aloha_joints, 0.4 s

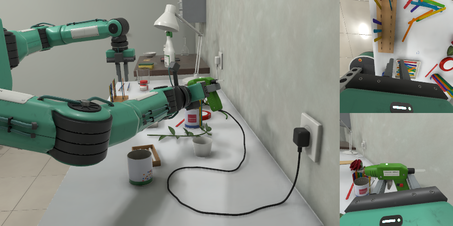R joints 76 4 -92 75 158 26 79, 734 241 182, 68 73 -3, 69 -62 37, 55. L joints 89 96 -82 115 91 -96 -75, 408 560 161, 1 3 -100, 100 -6 1, 17. Torso joints 519. Base. Camera 636 -801 438, -3 95 -30, 100 2 -4
[1.549, 1.678, -1.434, 2.002, 1.582, -1.672, -1.307, 0.16, 1.331, 0.068, -1.602, 1.313, 2.755, 0.445, 1.385, 0.50, 0.519, 0.000, 0.000, 0.000]

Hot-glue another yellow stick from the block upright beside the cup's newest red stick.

[1.580, 1.873, -1.489, 2.060, 1.565, -1.652, -1.357, 0.16, 1.331, 0.067, -1.601, 1.310, 2.755, 0.444, 1.386, 0.50, 0.519, 0.000, 0.000, 0.000]
